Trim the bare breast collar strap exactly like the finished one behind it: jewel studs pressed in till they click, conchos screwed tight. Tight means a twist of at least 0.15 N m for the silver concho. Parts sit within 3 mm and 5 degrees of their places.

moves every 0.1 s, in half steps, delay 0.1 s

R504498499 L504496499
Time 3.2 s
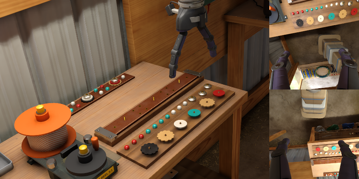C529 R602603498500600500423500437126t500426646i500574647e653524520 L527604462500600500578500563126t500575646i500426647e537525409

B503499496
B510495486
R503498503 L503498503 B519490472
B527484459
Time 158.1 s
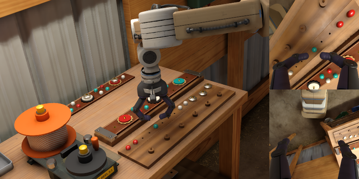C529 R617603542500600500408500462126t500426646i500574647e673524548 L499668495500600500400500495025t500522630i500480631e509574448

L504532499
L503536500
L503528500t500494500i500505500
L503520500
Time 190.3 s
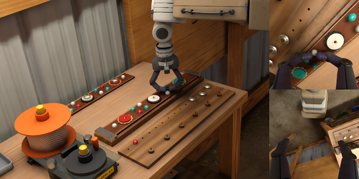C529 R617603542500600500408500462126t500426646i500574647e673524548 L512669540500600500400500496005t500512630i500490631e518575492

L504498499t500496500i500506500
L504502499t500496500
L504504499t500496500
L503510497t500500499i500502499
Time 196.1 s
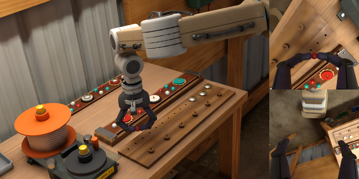C529 R617603542500600500408500462126t500426646i500574647e673524548 L486666485500600500400500496011t500514630i500487630e509574443

L555494596e489490580
L557498597
L555496596
L555496593
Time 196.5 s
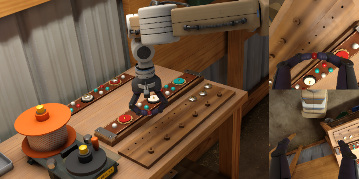C529 R617603542500600500408500462126t500426646i500574647e673524548 L497666504500600500400500496011t500514630i500487630e508573460

L555496593
L558496596
L557496597
L555498596
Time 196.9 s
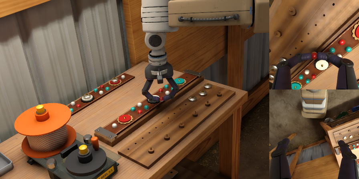C529 R617603542500600500408500462126t500426646i500574647e673524548 L508666524500600500400500496011t500514630i500487630e512574479

L554496594
L557496595
L555496596
L555496596
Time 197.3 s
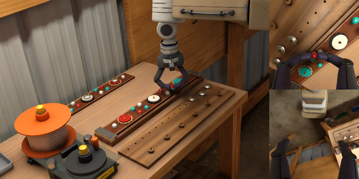C529 R617603542500600500408500462126t500426646i500574647e673524548 L519666544500600500400500496011t500514630i500487630e521575498

L555496593
L554498592
L543502574
L533506554
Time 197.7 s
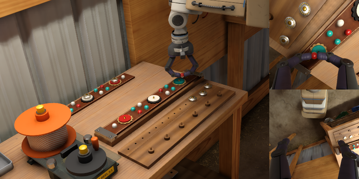C529 R617603542500600500408500462126t500426646i500574647e673524548 L530666563501600499400501496011t500514630i500487630e539577515

L519504529
hold
hold
L503496494
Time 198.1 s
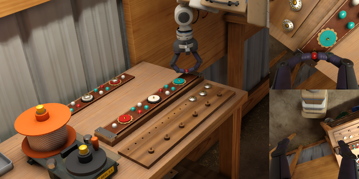C529 R617603542500600500408500462126t500426646i500574647e672524547 L532667569500600500400500496011t500514630i500487630e546579520

hold
hold
L505496493
hold
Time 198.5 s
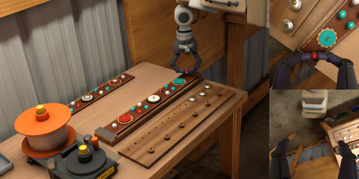C529 R617603542500600500408500462126t500426646i500574647e672524547 L533667569500600500400500496011t500514630i500487630e546579519

L503496492
hold
hold
hold
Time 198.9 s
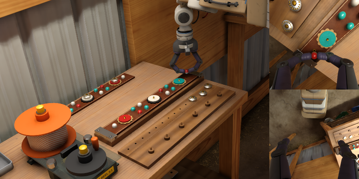C529 R617603542500600500408500462126t500426646i500574647e672524547 L532667569500600500400500496011t500514630i500487630e545579519

L503504494
L503514494
L505516493
L505514493
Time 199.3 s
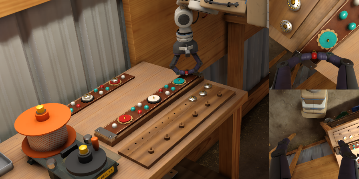C529 R617603542500600500408500462126t500426646i500574647e672524547 L533670569500600500400500496011t500514630i500487630e546581519

L503510494
L503506494
hold
L504498496
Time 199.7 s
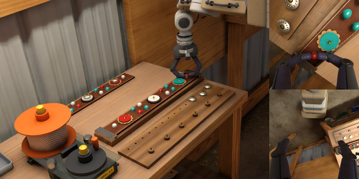C529 R617603542500600500408500462126t500426646i500574647e672524547 L532672568500600500400500496011t500514630i500487630e547582520

hold
hold
Lt500496498i500508497
L505498493t500499499i500503499
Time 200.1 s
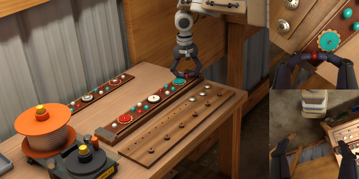C529 R617603542500600500408500462126t500426646i500574647e672524547 L532672569500600500400500496011t500514630i500487630e547583520

Lt500501500i500499500
Lt500503500i500497500
L504496496t500504500i500496500
L504494496t500503500
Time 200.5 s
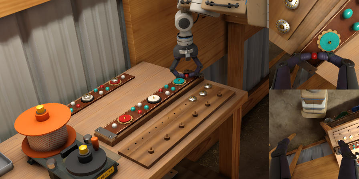C529 R617603542500600500408500462126t500426646i500574647e672524547 L532672568500600500400500496016t500517630i500484630e547583520

L506484497
L506474495t500494500i500505500
L505474493i500505500
L505482493i500505500
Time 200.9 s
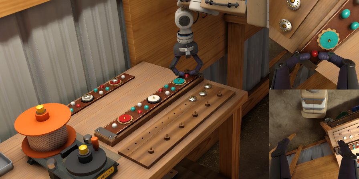C529 R617603542500600500408500462126t500426646i500574647e672524547 L533669569500600500400500496012t500514630i500486631e545580519

Lt500497500i500505500
Lt500498500i500505500
L503498494t500497500i500505500
Lt500497500i500505500
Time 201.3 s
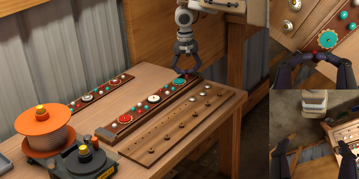C529 R617603542500600500408500462126t500426646i500574647e672524547 L533669569500600500400500496003t500511630i500491631e545580519

L503502494t500496500i500505500
L504504496t500496500
L504510496t500496500
L504518496t500498498i500506497
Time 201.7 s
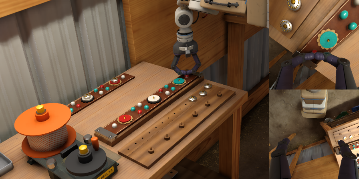C529 R617603542500600500408500462126t500426646i500574647e672524547 L533669569500600500400500496000t500507630i500494630e546581519

L505530493t500491494i500517489e513520505
L505536493t500485489i500525481
L503534494t500483489i500527480
Lt500484492i500526483
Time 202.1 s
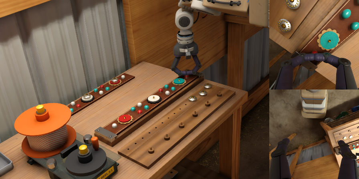C529 R618603541500600500408500462126t500426646i500574647e672524548 L533671569500600501400500495000t500507625i500495626e548582520

hold
hold
L505508493t500485493i500525485
L505486493t500490497i500518491
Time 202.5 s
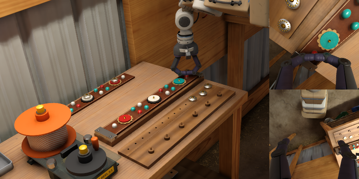C529 R618603542500600500408500462126t500426646i500574647e672524548 L533671569500600501400500496000t500507626i500496627e547582520

L508474490t500507503i500494501
L515466484t500519503i500478502
L531470469t500520503i500477502
L547484454e452480468
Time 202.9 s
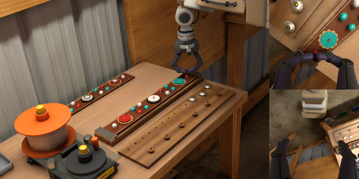C529 R617603542500600500408500462126t500426646i500574647e672524547 L535666566500600500400500496024t500522630i500481630e540577516

L564494439e452480462
L572500431e462484470
L566504439e475496479
L550508454t500500499e489502491
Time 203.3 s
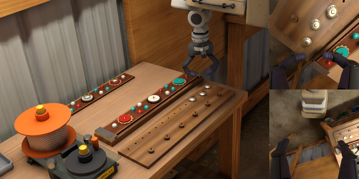C529 R617603542500600500408500462126t500426646i500574647e673524548 L547666554499600501400499496038t500528631i500473630e531573509

L531506474e499504499
Le503502503
hold
L503498497
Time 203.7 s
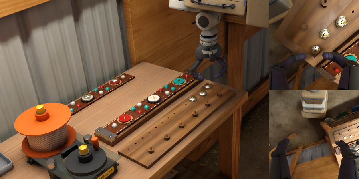C529 R617603542500600500408500462126t500426646i500574647e672524548 L551667551500600500400500496038t500528630i500473631e530574508

hold
L503500497
L500518500
L499534501
L499538501
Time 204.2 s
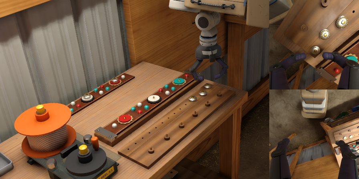C529 R617603542500600500408500462126t500426646i500574647e672524547 L551670551500600500400500496038t500528630i500473631e531576509

L501528499t500495500i500505500
L503520497
L503514497t500495500i500505500
Li500505500
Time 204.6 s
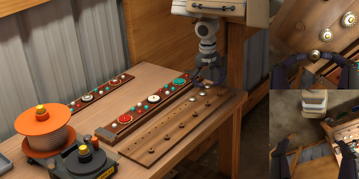C529 R617603542500600500408500462126t500426646i500574647e672524547 L550676552500600500400500496030t500524630i500477630e532579509

Lt500503500i500505500
Lt500502500i500500501
Lt500500499i500502499
Lt500498499i500503498
Lt500497499i500504498
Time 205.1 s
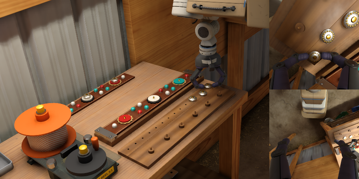C529 R617603542500600500408500462126t500426646i500574647e672524547 L550677552500600500400500496027t500524629i500480630e532579509

Li500504499
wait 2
L504492499
L503482500500498500500t500497500
L500464500500486500500
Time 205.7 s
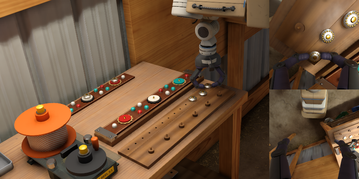C529 R617603542500600500408500462126t500426646i500574647e672524547 L550676552500600500400500495026t500523629i500480630e532579509

L496448501500468500500
L487442501500436500500e492468497
L480442505500406500500e494458497
Re499502501 L471458507499390501500e499470499
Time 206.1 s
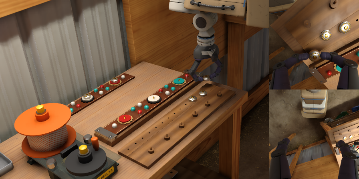C529 R617603542500600500408500462126t500426646i500574647e672524548 L548665553500600500410501456026t500523630i500480630e530572507

Re500502503 L467474508499386501500e501482501
L463488510500386500500e500496500
L461494511500384500500e500506503
L460498510500386500500e503508503
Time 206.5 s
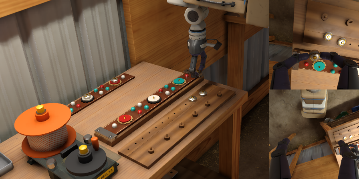C529 R617603542500600500408500462126t500426646i500574647e672524548 L540662555501600500469500405026t500523630i500480630e529571507

L463496510500386503500e507508507
L463496510500386503500e508506509
L463496510501388501500e507510507
L461498511501386501500e511512512
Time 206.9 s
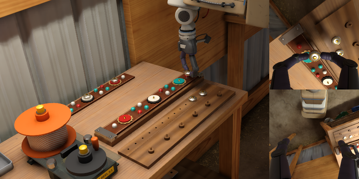C529 R617603542500600500408500462126t500426646i500574647e673524547 L531662557500600500548500412026t500523630i500480630e530572508

L464496511501390501500
L471498507501404501500
L480496502501428501500
L492496500500458500500
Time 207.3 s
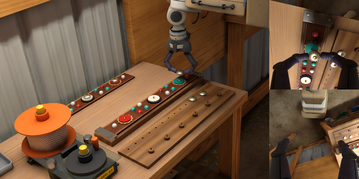C529 R617603542500600500408500462126t500426646i500574647e672524548 L525662559500600500592500461026t500523630i500480630e531575509

L499496499
hold
hold
hold
hold
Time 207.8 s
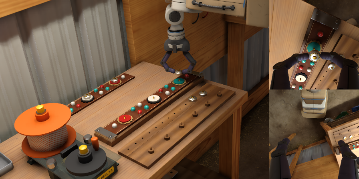C529 R617603542500600500408500462126t500426646i500574647e673524548 L524662560500600500595500468026t500523630i500480630e532575510

L503496497
hold
L504496499
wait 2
L504512499
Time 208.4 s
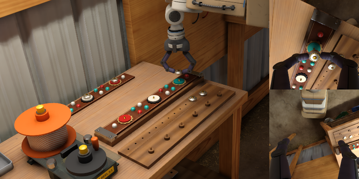C529 R617603542500600500408500462126t500426646i500574647e672524548 L524662560500600500595500468026t500523630i500480630e532575510

L506526503
L506530503
L503522500
L503516497
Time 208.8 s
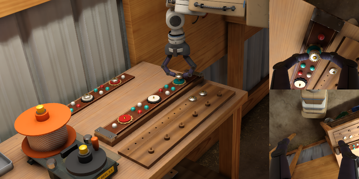C529 R617603542500600500408500462126t500426646i500574647e672524548 L524668561500600500595500468026t500523630i500480630e534579512

L503510497
L504504496
hold
Lt500497498i500503500
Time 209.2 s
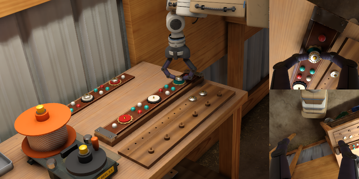C529 R617603542500600500408500462126t500426646i500574647e672524548 L524670561500600500595500468025t500523630i500481630e535580512

hold
L503492497
L502474496
L503456494t500497499i500505498
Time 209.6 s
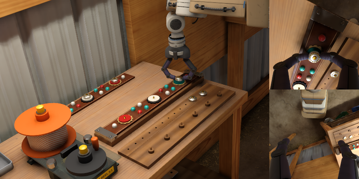C529 R617603542500600500408500462126t500426646i500574647e672524548 L524668561500600500595500468024t500521629i500481631e534579512

L503456492
L503470492t500498500i500504498
L502484493
L503492494
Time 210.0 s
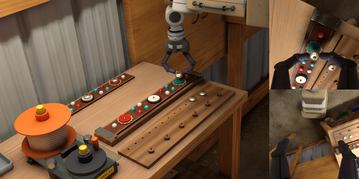C529 R617603542500600500408500462126t500426646i500574647e672524548 L524662560500600500595500468022t500521629i500482630e532576510

Lt500497499
hold
L504496496500502500500
L507496496500512500500
L509496495500530500500
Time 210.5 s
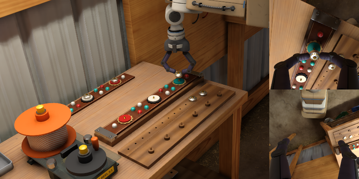C529 R617603542500600500408500462126t500426646i500574647e672524548 L524662560500600500594500465022t500521630i500482630e532575510

L516496494500564500500
L524496491500594500500e500482497
L536496489500610500500e497476500
L540496485500612500500
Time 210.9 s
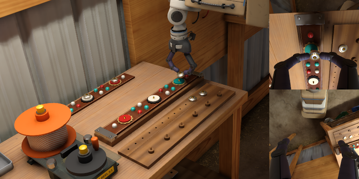C529 R617603542500600500408500462126t500426646i500574647e673524548 L528662559500600500558500419022t500521630i500482630e531572509

L543496485500612500500
L546496485500616500500
L546496485500616500500
L544498486499612499500e510478508
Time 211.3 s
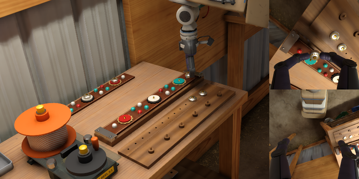C529 R617603542500600500408500462126t500426646i500574647e673524548 L537662556500600500482500402022t500521630i500482630e530568508

L543500488499612499500e511476509
L543504488500614500500
L543516485500614500500e508504509
L543526485499610499500
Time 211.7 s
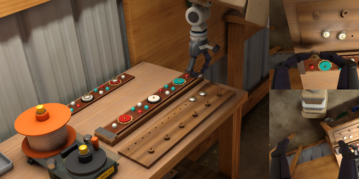C529 R617603542500600500408500462126t500426646i500574647e672524548 L545664554500600500417500444022t500521630i500482630e532565509

L536530489499596499500
L527530491500576500500
L514530495500544500500i500503499e507532507
L506528497
